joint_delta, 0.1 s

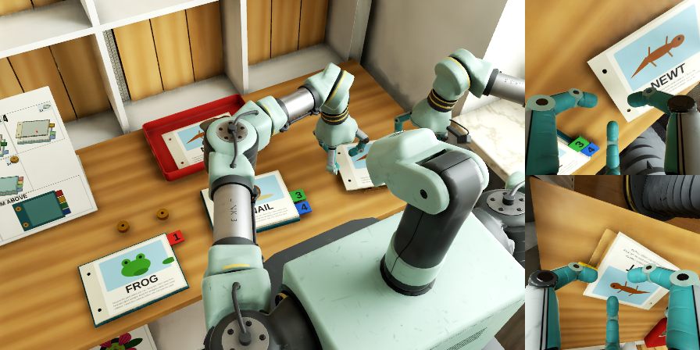R joints 72 78 -75 113 -117 97 110, 404 -394 63, 5 19 -98, 26 95 20, 45, tips 0 -31 132, 26 16 132, -26 15 132. L joints 89 -16 -96 61 -110 90 -55, 463 -224 59, -5 -18 -98, -26 -95 19, 46, tips 0 31 133, 27 -15 132, -27 -15 133. Torso joints 282. Base. Camera -170 299 977, 56 -28 -78, -45 -89 0

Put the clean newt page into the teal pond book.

R484499496498499479507499t500500500i500500500m500500500 L489498495498495491504501t500500500i500500501m500500500 B500500500
